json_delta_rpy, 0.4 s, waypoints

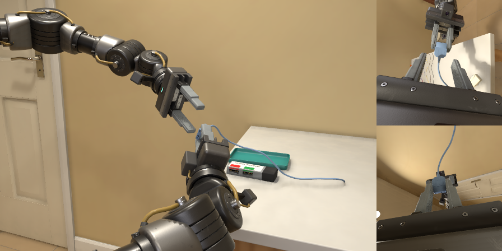R 656 -199 158, 43 84 33, -10 40 -91, 27. L 668 -139 185, 6 -91 -41, -10 40 -91, 52. Camera 283 -799 377, 47 84 -27, 87 -49 1

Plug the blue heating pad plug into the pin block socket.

{"right": {"position": {"x": 0.5, "y": -0.2, "z": -0.2}, "grip": 0.00}, "left": {"position": {"x": 1.7, "y": -30.2, "z": -15.3}, "rotation": {"roll": -0.9, "pitch": 1.4, "yaw": 0.3}, "grip": 0.42}}
